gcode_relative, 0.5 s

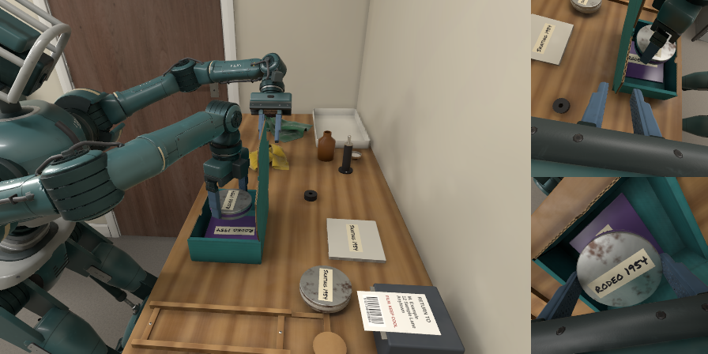R 491 -2 102, 0 0 -100, 42 91 0, 98. L 571 167 192, -2 -70 -72, -100 2 0, 30. Base. Camera 635 -630 539, -8 86 -50, 100 8 -2

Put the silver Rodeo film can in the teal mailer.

T1 G91 G1 X1.3 Y0.3 Z-41.6 A-0.1 B-0.2 C0.0 S87.6
